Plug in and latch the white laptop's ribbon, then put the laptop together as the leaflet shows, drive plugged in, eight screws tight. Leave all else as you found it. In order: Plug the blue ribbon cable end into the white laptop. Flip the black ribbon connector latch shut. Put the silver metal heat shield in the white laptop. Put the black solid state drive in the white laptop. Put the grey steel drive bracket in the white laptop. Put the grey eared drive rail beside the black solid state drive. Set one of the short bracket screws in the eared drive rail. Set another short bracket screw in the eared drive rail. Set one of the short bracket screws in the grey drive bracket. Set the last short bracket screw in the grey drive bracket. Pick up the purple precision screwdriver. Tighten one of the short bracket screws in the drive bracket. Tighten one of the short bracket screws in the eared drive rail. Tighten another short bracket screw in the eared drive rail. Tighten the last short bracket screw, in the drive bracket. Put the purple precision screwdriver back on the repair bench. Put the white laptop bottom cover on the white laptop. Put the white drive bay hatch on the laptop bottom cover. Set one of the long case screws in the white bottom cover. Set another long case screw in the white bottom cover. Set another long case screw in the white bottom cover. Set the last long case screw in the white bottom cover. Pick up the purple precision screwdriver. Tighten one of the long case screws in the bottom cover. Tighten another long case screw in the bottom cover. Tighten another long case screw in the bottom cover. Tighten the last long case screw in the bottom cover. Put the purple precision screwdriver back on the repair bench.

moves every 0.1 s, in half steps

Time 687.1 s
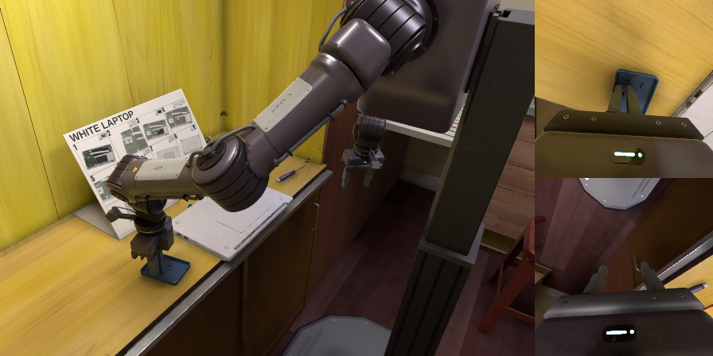C532 R579674518497599517402500482060e637573558 L445683429500600500525500597009e494581381

L502508500
L502504500500502500500
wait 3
L502498500500500500497
hold
hold
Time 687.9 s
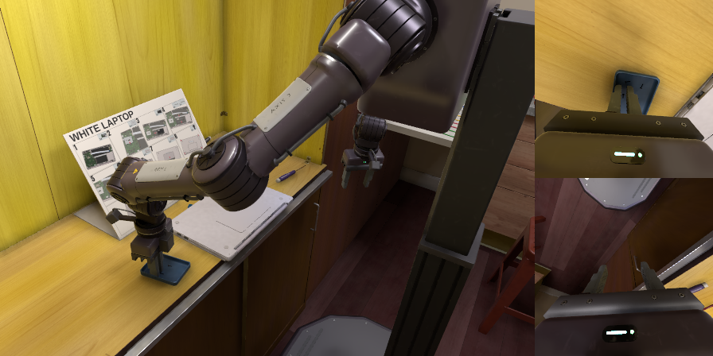C532 R579674518497599517402500482060e637573558 L445684429500600500525500597009e494582381

hold
hold
hold
L502494500
L502486500
L500478502
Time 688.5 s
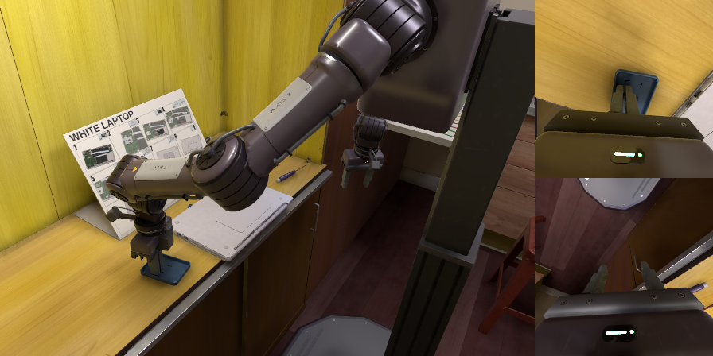C532 R579674518497599517402500482060e637573558 L445682429500600500525500597003e493581381

L499474506
L500476510
L501482512
L500490510
hold
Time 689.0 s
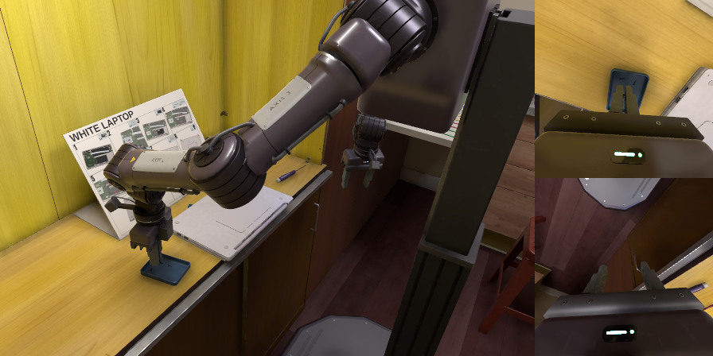C532 R579674518497599517402500482060e637573558 L445678432500600500525500597003e493580381

hold
hold
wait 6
L508486500502502500500
L515478501506506501500
L523480503517514504500
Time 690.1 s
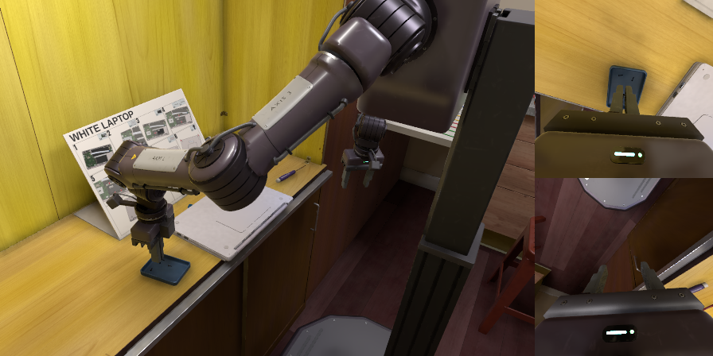C532 R579674518497599517402500482060e637573558 L447675432499600504529496596003e493579379

L532488505526522509500
L534492507533526511500
L532494507535528513500
L531494510536530515500
L527494511534530517500
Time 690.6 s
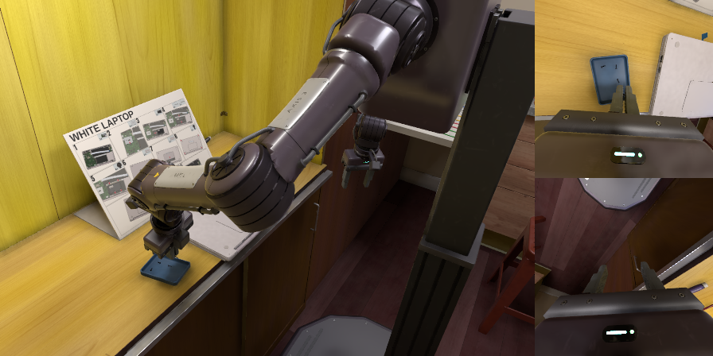C532 R579674518497599517402500482060e637573558 L455673434493593535554474580003e501574360

L526492509535528519500
L526492509535528521500
L526492507534526524500
L526494507534524525500
L526494507534524525500
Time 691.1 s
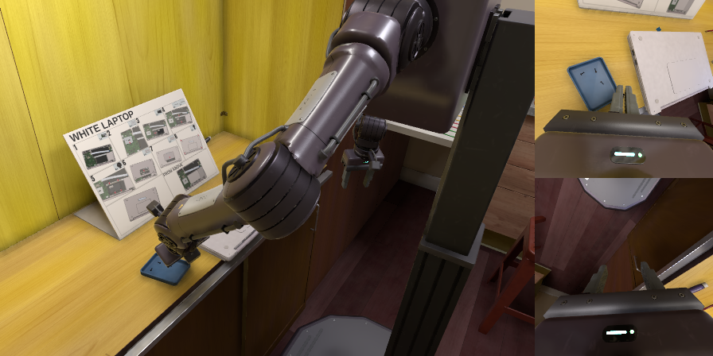C532 R579674518497599517402500482060e637573557 L462672437488575565578467553003e508568351

L526494507533522528500
L524494507531520530500
L526494507531518532500
L526494507531516532500
L530496508531516532500
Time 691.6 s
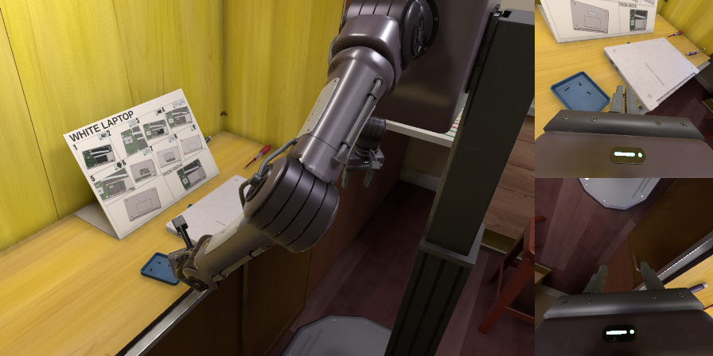C532 R579674518497599517402500482060e637573557 L468670438484548586593480529003e514571349

L530498508532512534500
L532502505531510532500
L532504505527508529500
L528508506520506524500
L526512507511502514500
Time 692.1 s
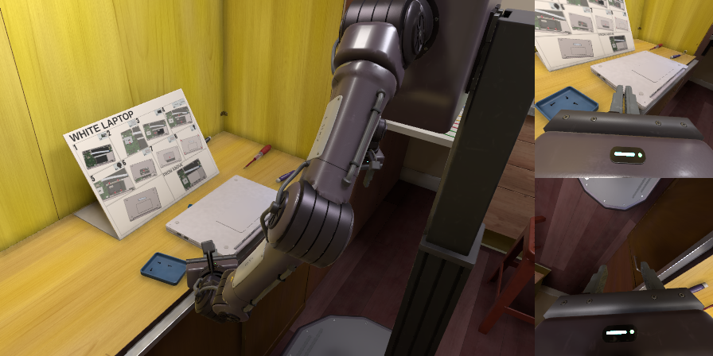C532 R579674518497599517402500482060e637573557 L476672440482522596598500519003e521583355

L520512506
L513508501
hold
L502500500
hold
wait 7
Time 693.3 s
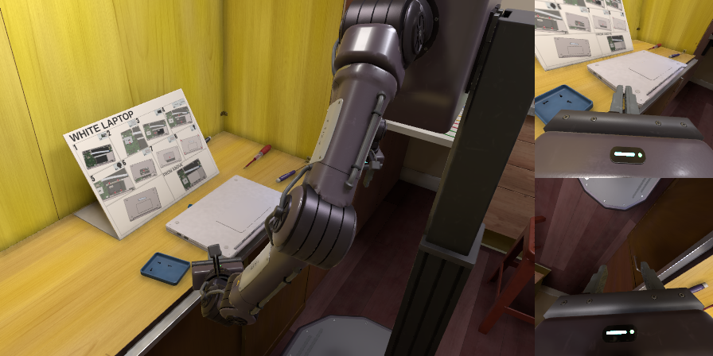C532 R579674518497599517402500482060e637573557 L478674440481521596598500519003e522585356

L513500505
L527500511
L536502515
L536502515
L529504512
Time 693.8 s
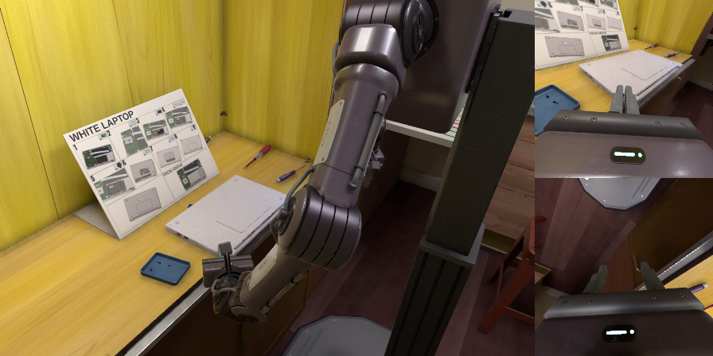C532 R579674518497599517402500482060e637573557 L485674443481521596598500519003e524585355

L520508506
hold
L504500501
hold
hold
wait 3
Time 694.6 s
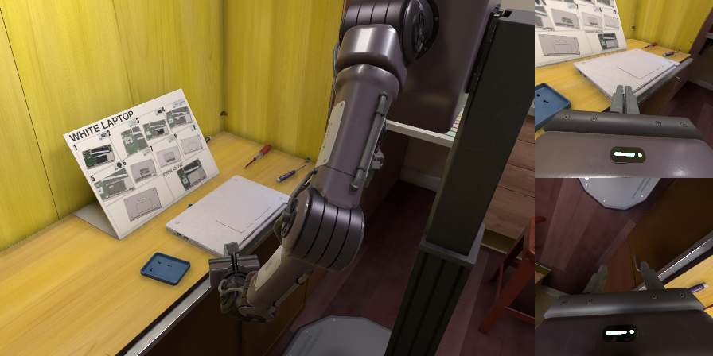C532 R579674518497599517402500482060e637573557 L487675444481521596598500519003e525586356

L502502498
L501504496500502500500
L502504498
L502502502
L503500503
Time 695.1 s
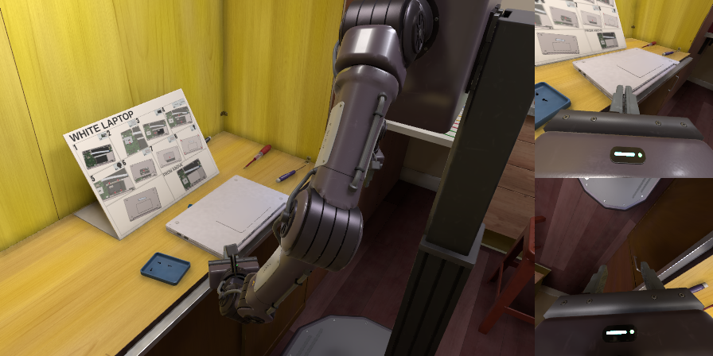C532 R579674518497599517402500482060e637573557 L487676444482521596598500518003e525587356

L502500502
L502502502
hold
L502502500
hold
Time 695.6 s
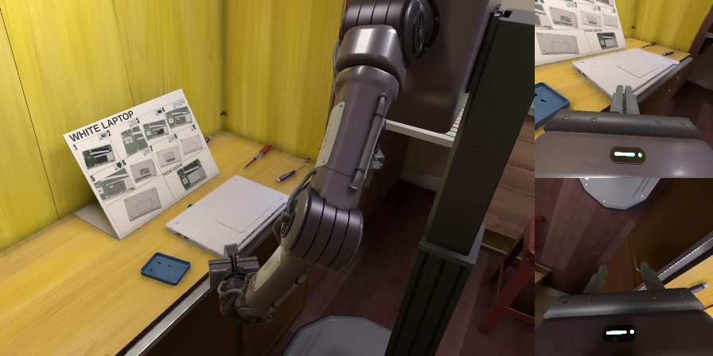C532 R579674518497599517402500482060e637573557 L487676445482521596598500518003e525587357

hold
L502502498
hold
hold
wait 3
L501502496
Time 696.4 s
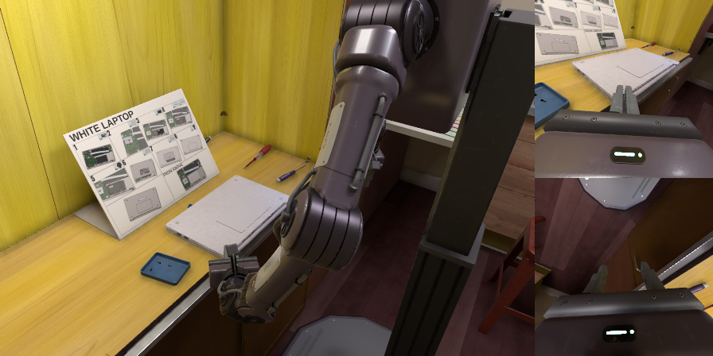C532 R579674518497599517402500482060e637573557 L487676445482520596598500518003e525587357

hold
hold
hold
L501498496
L501496496
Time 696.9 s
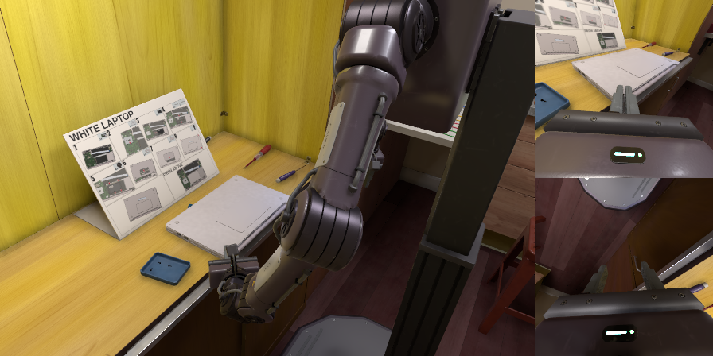C532 R579674518497599517402500482060e637573557 L487676444482521596598500518003e525587357

hold
hold
hold
L500496502
L500494502e507500496
Le508500498
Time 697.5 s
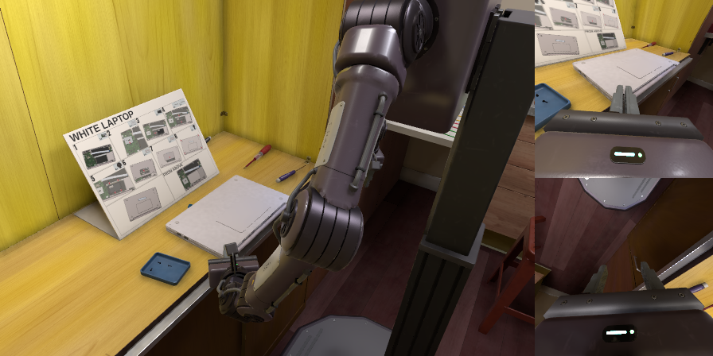C532 R579674518497599517402500482060e637573557 L487675444482521596598500518003e526586356

L502498500
hold
hold
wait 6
L503502497
L503504497
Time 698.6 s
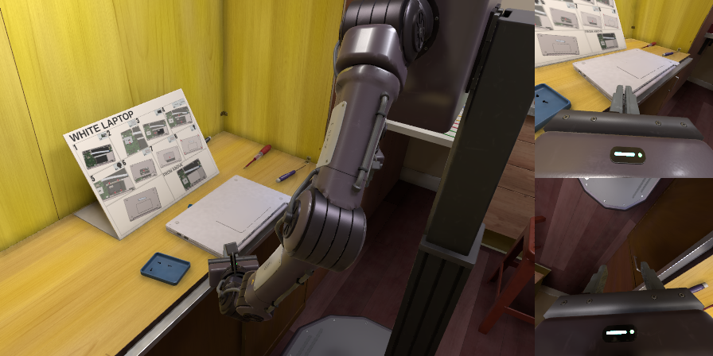C532 R579674518497599517402500482060e637573557 L487675444482521596598500518003e526587356

L504504499
L502502502
L501500504
L501502504
hold
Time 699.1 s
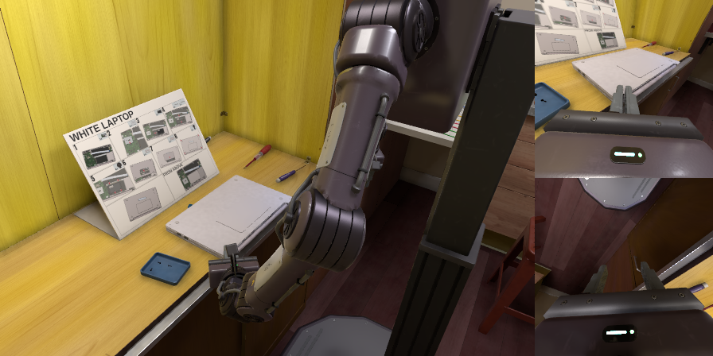C532 R579674518497599517402500482060e637573557 L487676445482521596598500518003e526587357

hold
hold
hold
hold
hold
L503502497
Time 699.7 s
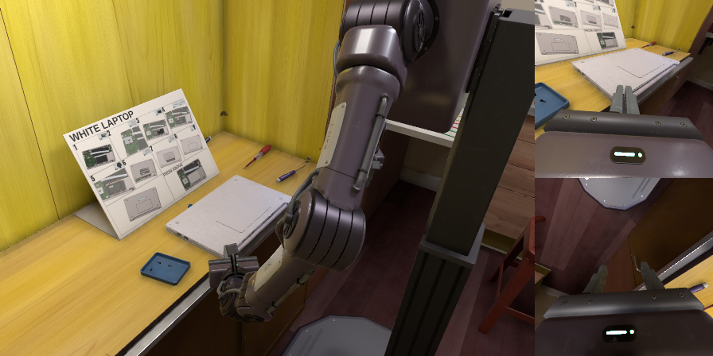C532 R579674518497599517402500482060e637573557 L487677445482521596598500518003e526587357

L503502495
hold
hold
L499498496
L500494498
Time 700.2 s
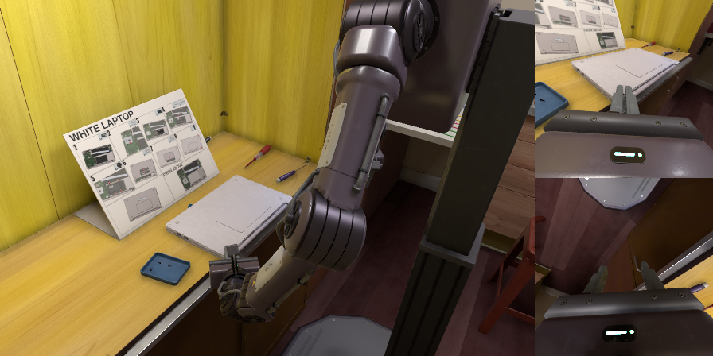C532 R579674518497599517402500482060e637573557 L488677445482521596598500518003e526587357

L500494498
hold
hold
hold
L500496502
L498494502
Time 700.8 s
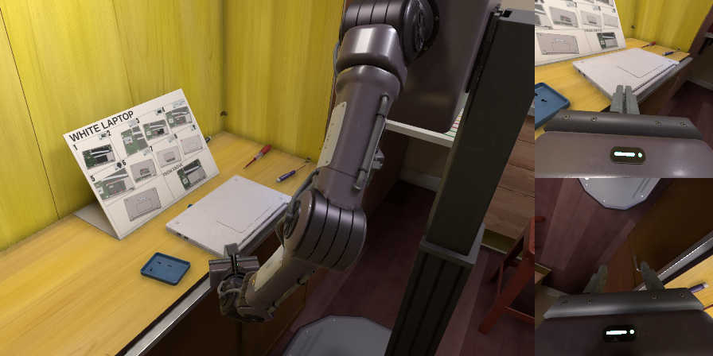C532 R579674518497599517402500482060e637573557 L487676444482521596598500518003e526587356

hold
hold
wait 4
L505504497
L509508494
L507506494
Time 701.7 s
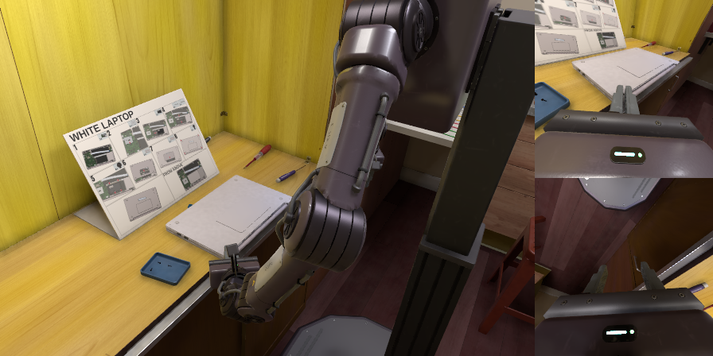C532 R579674518497599517402500482060e637573557 L488677444482521596598500518003e526587356

L503502497
hold
L502502498
L499502496
hold
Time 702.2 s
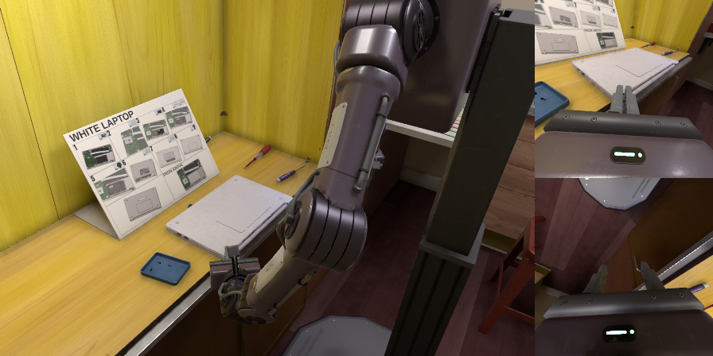C532 R579674518497599517402500482060e637573557 L488677444482520596598500518003e526587357

L499502496
L499502496
L499498496
L499492496
hold
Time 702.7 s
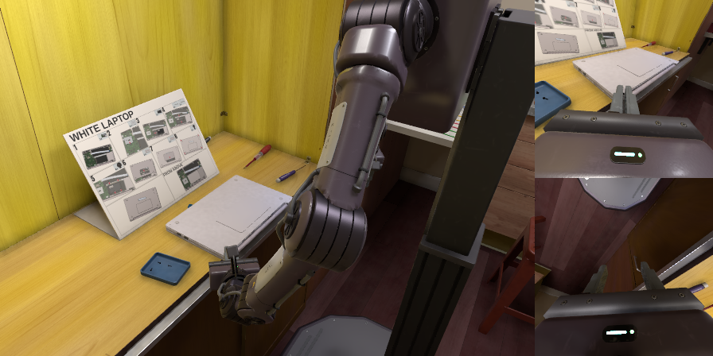C532 R579674518497599517402500482060e637573557 L487676443482521596598500518003e526587356

hold
hold
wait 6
L501498504
L500498508
hold
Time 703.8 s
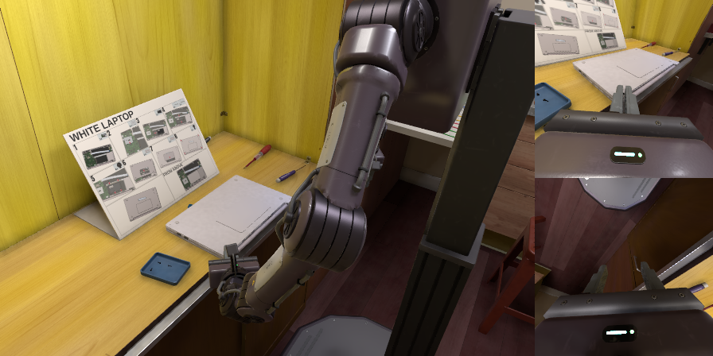C532 R579674518497599517402500482060e637573557 L487676444482521596598500518003e526586356

L500498502
hold
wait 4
L505502497
L507504494
L505504497
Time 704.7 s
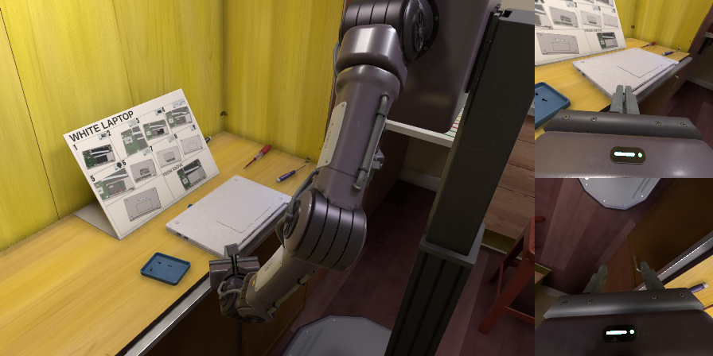C532 R579674518497599517402500482060e637573557 L488676444482521596598500518003e526587356

L502502502
L501502504
hold
L502502502
L502502500
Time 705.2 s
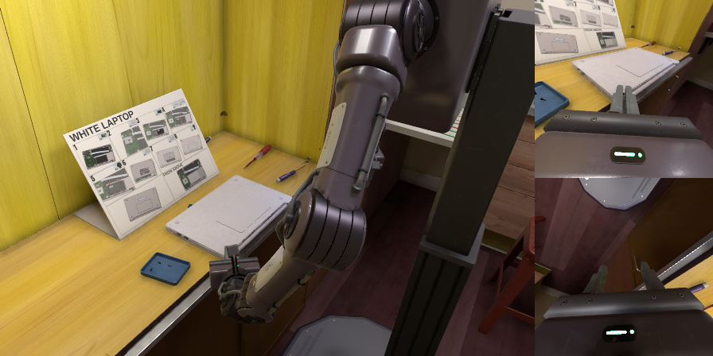C532 R579674518497599517402500482060e637573557 L488677444482521596598500518003e526587357

hold
hold
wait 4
L503500495
hold
hold
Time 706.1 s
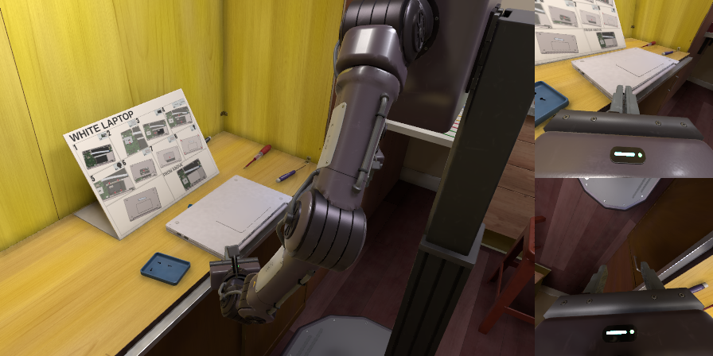C532 R579674518497599517402500482060e637573557 L488677444482521596598500518003e526587357

L502498498
L502496498
hold
hold
hold
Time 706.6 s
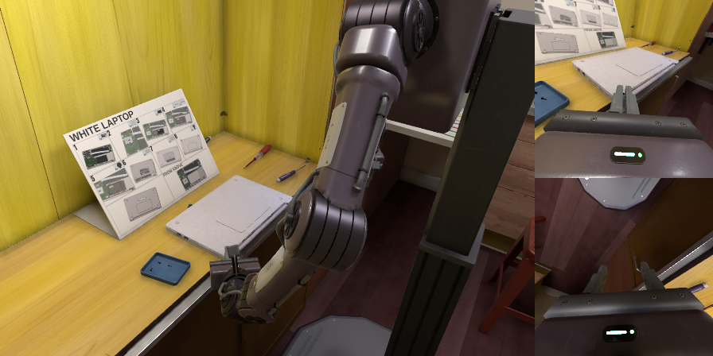C532 R579674518497599517402500482060e637573557 L488677444482521596598500518003e526587356

L500484500498500500500
L496470499496500499500
L483472496485500497500
L472482492472500496500
L465492489466500495500
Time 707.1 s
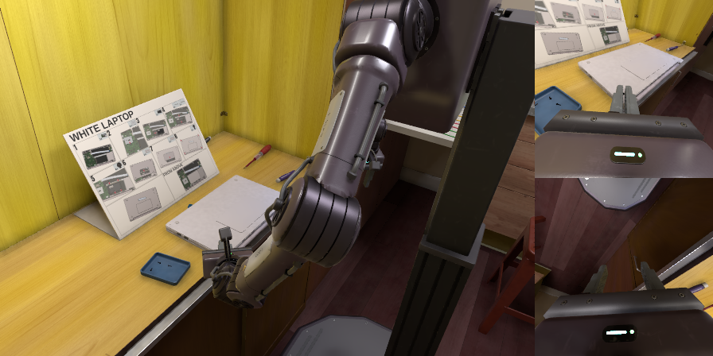C532 R579674518497599517402500482060e637573557 L484671443483532593598500518003e522579351

L465500489464500493500
L465504489463500491500
L467506489461500492500
L471506488462500494500
L473506487462500494500
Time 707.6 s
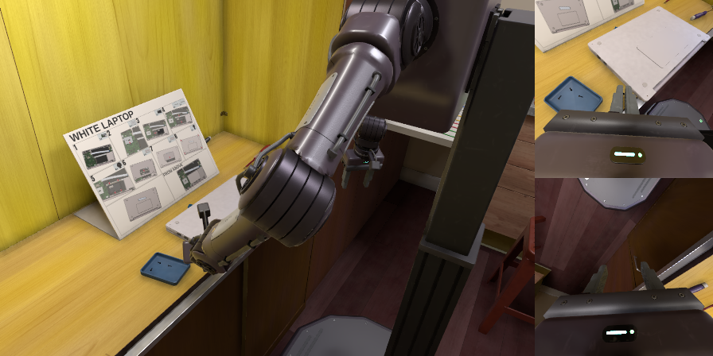C532 R579674518497599517402500482060e637573557 L474673440486566574598500518003e512568348

L472508485462500494500
L470508486462500494500
L473506487463500491500
L473504487463500491500
L472506485461500492500
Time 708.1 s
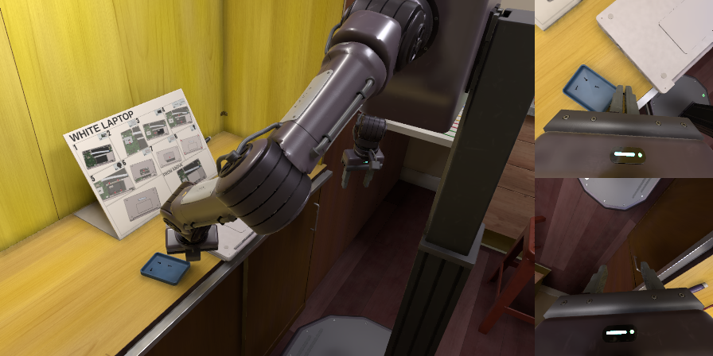C532 R579674518497599517402500482060e637573557 L465675436491589546598500519003e505568353

L470506486462500494500
L468506486462500494500
L468506484461500492500
L468510484463500491500
L468514484466500493500
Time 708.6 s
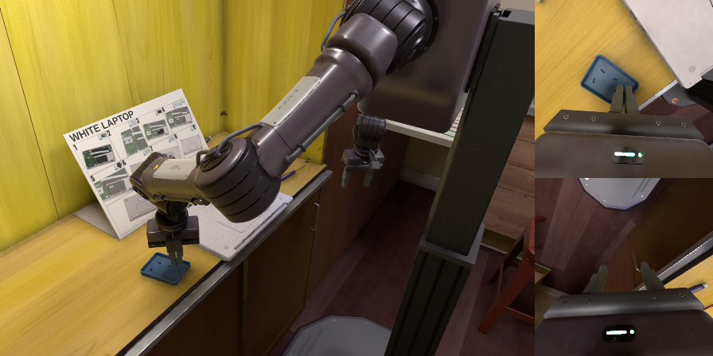C532 R579674518497599517402500482060e637573557 L456678432498599512598500519003e497575367

L477518487472500496500
L486522491481500496500
L493524495489500498500
L500522498496500501506
L502512498
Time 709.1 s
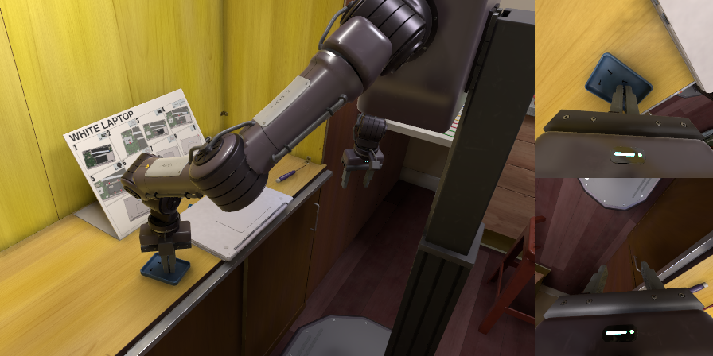C532 R579674518497599517402500482060e637572558 L453683431500600500598500519003e493579378

hold
hold
L502498500
L502492500
L502484500
L502482500
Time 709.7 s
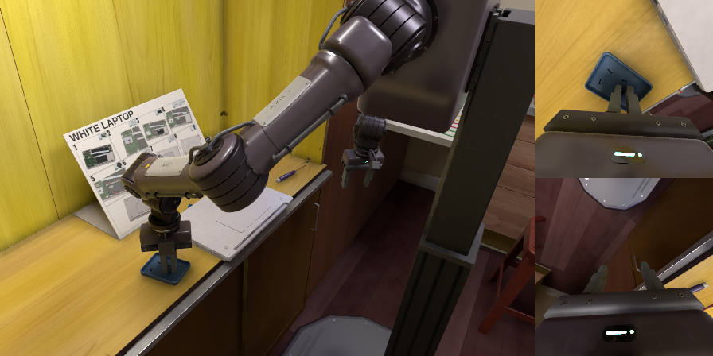C532 R579674518497599517402500482060e637572558 L453682430500600500598500519009e493579377

L502486500
hold
hold
hold
hold
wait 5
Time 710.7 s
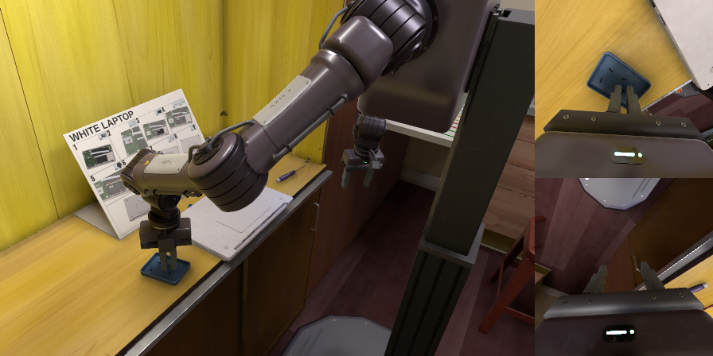C532 R579674518497599517402500482060e637572557 L453681430500600500598500519009e493578377

L502484498
L502468498500496500500
L502454491500478500500
L505448487500460500500
L505452485500462500500
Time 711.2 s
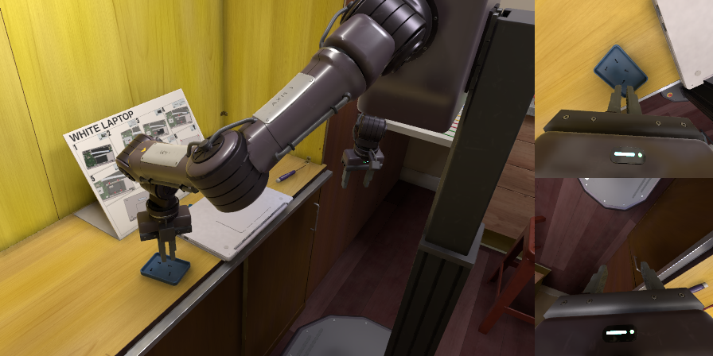C532 R579674518497599517402500482060e637572557 L453671428500600500593500537009e493575372

L505460487500474500500
L504470489500486500500
L502480491
L503490495
hold
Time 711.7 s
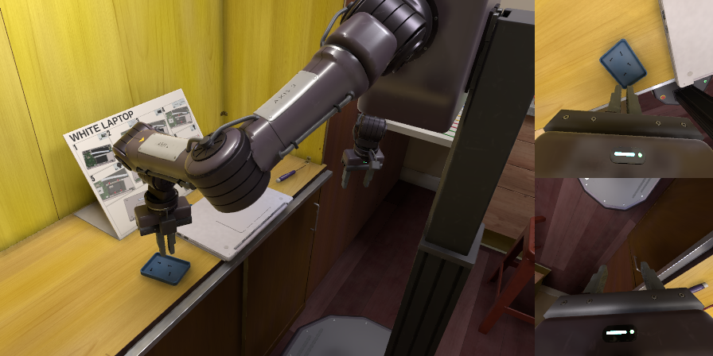C532 R579674518497599517402500482060e637573557 L453665426500600500589500546009e494572368

hold
L502498500
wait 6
L501512506500506500500
L501528512500516500500
L502538518500538500500
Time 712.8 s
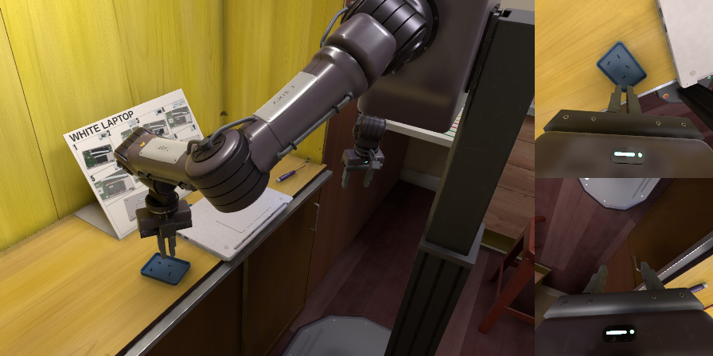C532 R579674518497599517402500482060e637573557 L453669428500600500593500537009e493574370

L500544520500558500500
L501544516500560500500
L502540508500552500500e498516521
L501530504500534500500
L502522500500518500500
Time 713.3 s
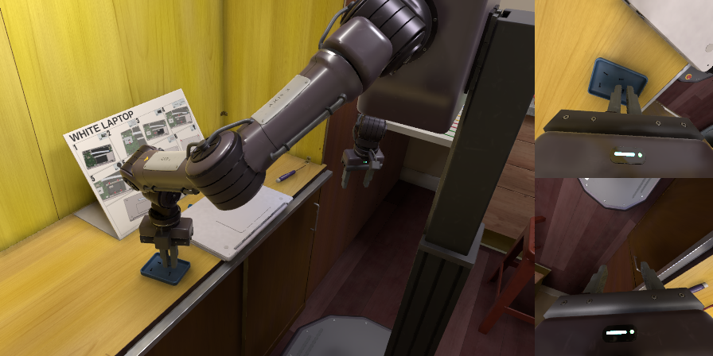C532 R579674518497599517402500482060e637573558 L453680431500600499600500493009e492578377

L500510500
hold
hold
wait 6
L502506500
L504512499
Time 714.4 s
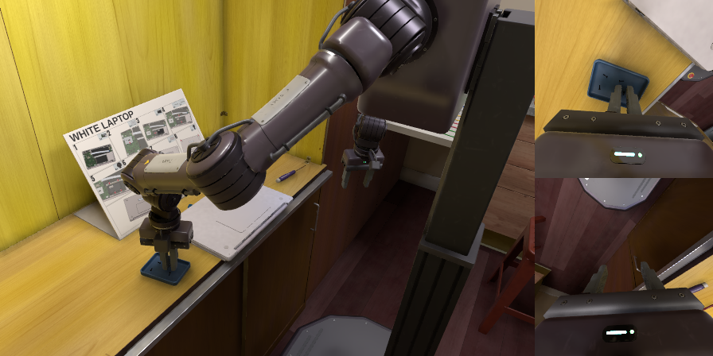C532 R579674518497599517402500482060e637573558 L453682431500600500600500492009e492578377

L504512499
L502510500
L502506500
hold
hold
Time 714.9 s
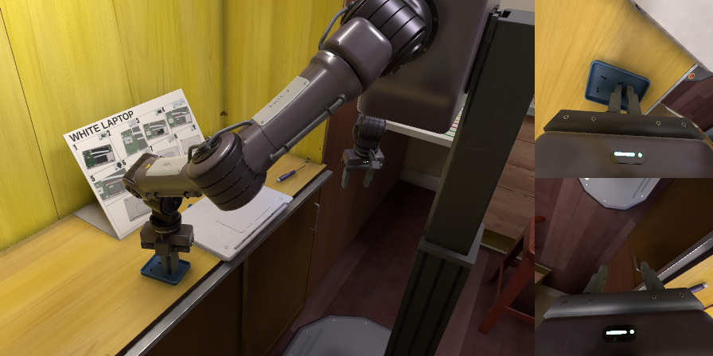C532 R579674518497599517402500482060e637573558 L453684431500600500600500492009e493579378

L502498500500500502497
hold
hold
hold
L500496500
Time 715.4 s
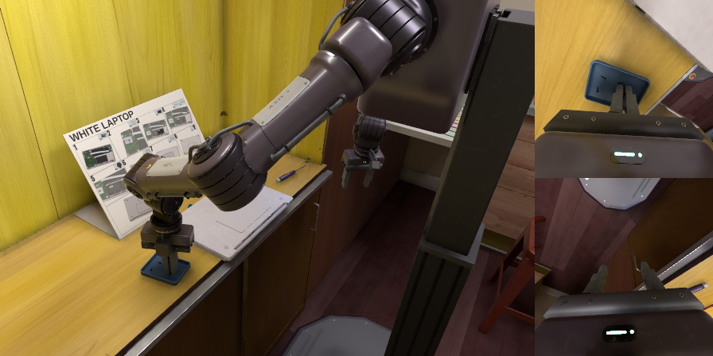C532 R579674518497599517402500482060e637573558 L453684431500600500600500492003e493579378

L500488500
L500478500
L497474507
L495476515
L496482517
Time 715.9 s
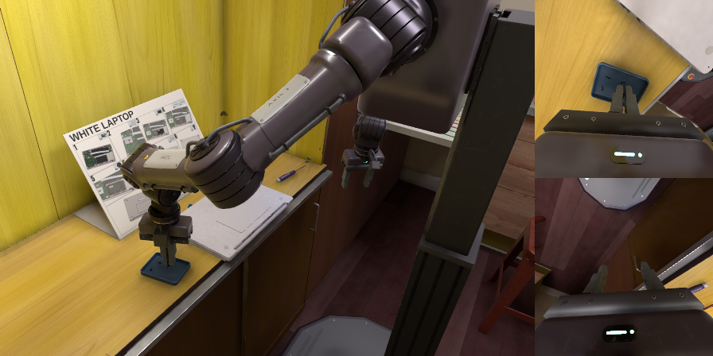C532 R579674518497599517402500482060e637573558 L452679433499600500600501492003e492578378

L495488515
hold
L501496504
hold
hold
hold
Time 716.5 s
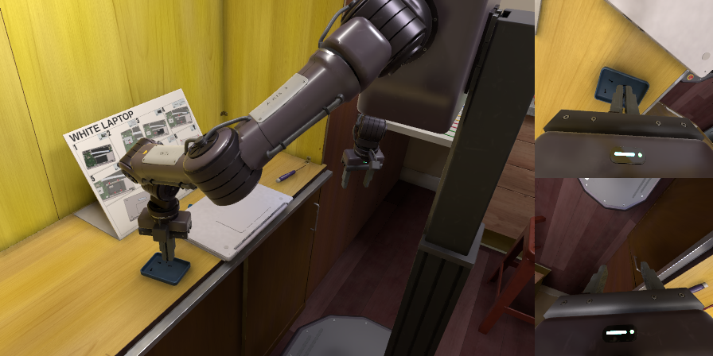C532 R579674518497599517402500482060e637573558 L452678435500600500600500492003e491578379

hold
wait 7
L507488496502498502500
L515480495507496503500
L523482495515490511500
L528488496522484518500
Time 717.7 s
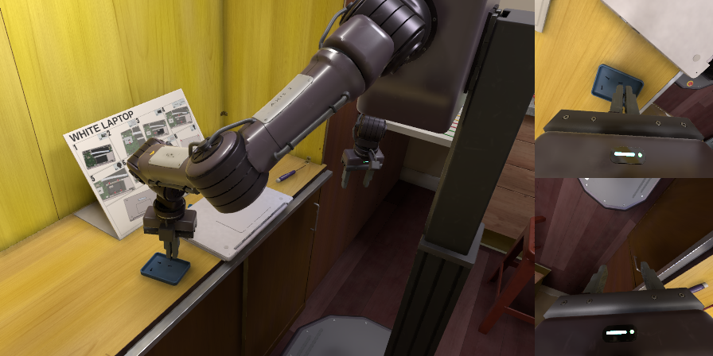C532 R579674518497599517402500482060e637573558 L455675434494600507600506498003e493576372

L530492496527480521500
L526492497531478520500
L526494498533480520500
L524494499533480520500
L522494499534480517500
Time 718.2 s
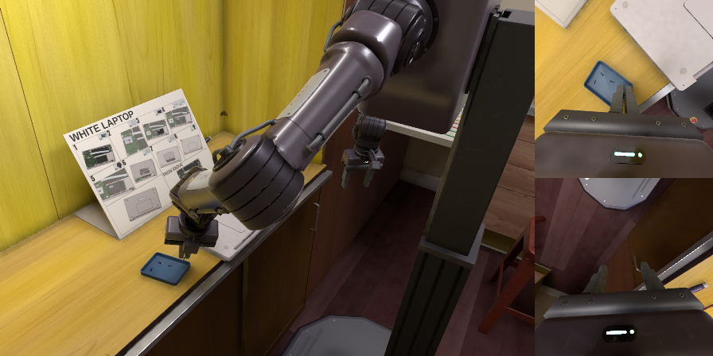C532 R579674518497599517402500482060e637573557 L462673434473591532595521521003e503567354

L520494500536482517500
L520494500536482517500
L520492498536482517500
L520492498538482516500
L520492500538484514500
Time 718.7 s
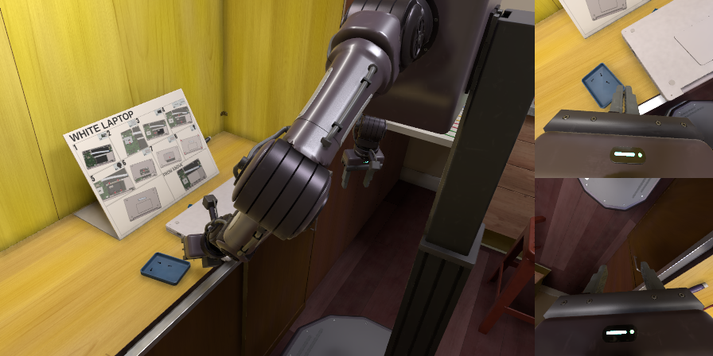C532 R579674518497599517402500482060e637573557 L468672433454571554587522545003e510565347

L522492499538486514500
L522492499540486514500
L524494499541486512500
L527494500541488512500
L529498502541490510500
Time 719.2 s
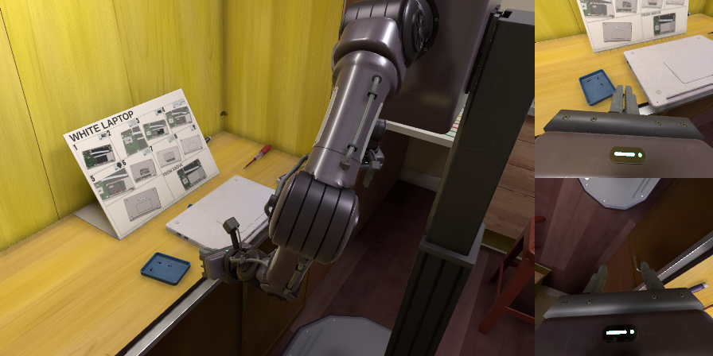C532 R579674518497599517402500482060e637573557 L474670433440541569578511561003e520575348

L530502506539492510500
L529506510533494509500
L525508513526496507500
L521512512515498503500
L517514513
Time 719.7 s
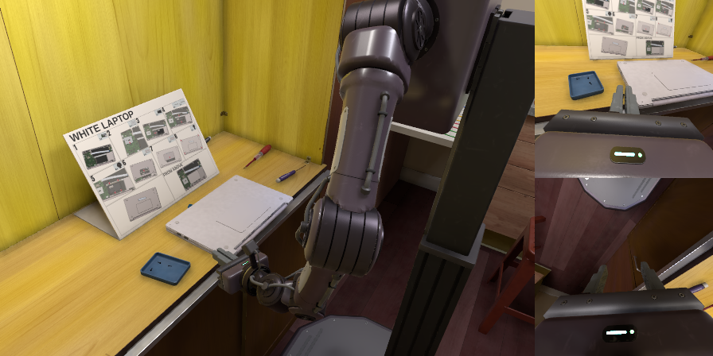C532 R579674518497599517402500482060e637573557 L481673436436521574576500566003e532588355

L510508508
hold
L502500498
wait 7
L500500498
hold
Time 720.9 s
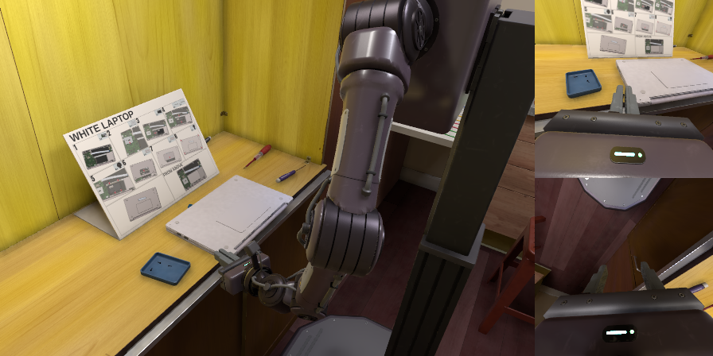C532 R579674518497599517402500482060e637573557 L481674437436521574576500566003e533589356

hold
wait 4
L510500510
L517500521
L522500528
L523500530
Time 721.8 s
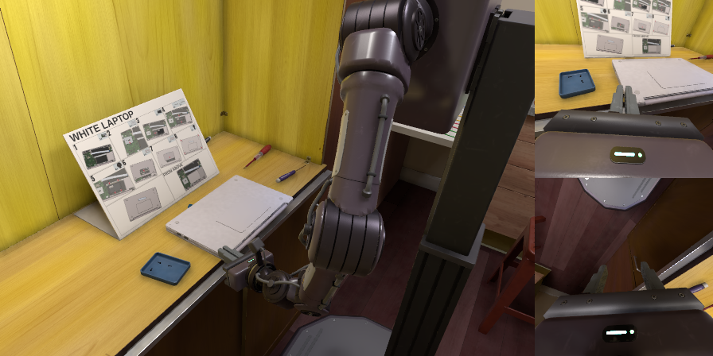C532 R579674518497599517402500482060e637573557 L484674440436521574576500566003e534591358

L517504523
L511506514
L508504507
hold
hold
